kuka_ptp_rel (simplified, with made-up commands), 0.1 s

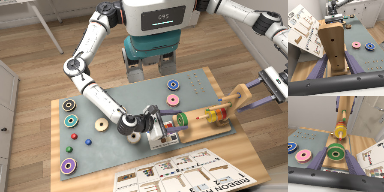R joints 82 36 -89 69 -33 59 -79, 566 -34 107, -2 88 -47, 100 2 0, 62. L joints 87 44 -73 59 -47 85 -72, 578 176 196, 0 -82 -57, -100 0 0, 60. Torso joints 290. Base. Camera 779 -252 799, -47 12 -88, 25 97 -1

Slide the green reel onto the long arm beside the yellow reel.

R: PTP_REL {A1 -1.56, A2 -1.01, A3 1.43, A4 -1.17, A5 1.62, A6 -0.41, A7 -1.31}
R: GRIP(51.9)
L: GRIP(49.8)
